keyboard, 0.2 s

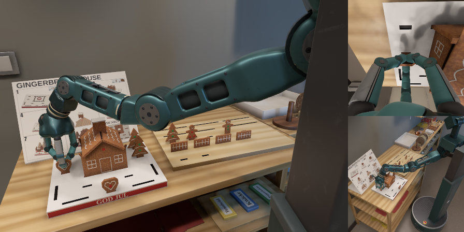R -351 386 635, 0 100 -5, 99 -1 -15, 3, tips 0 -7 152, 6 4 152, -13 7 153. Base. Camera 448, -1 36 93, 100 2 0

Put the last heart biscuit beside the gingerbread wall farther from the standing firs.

> f4 x3
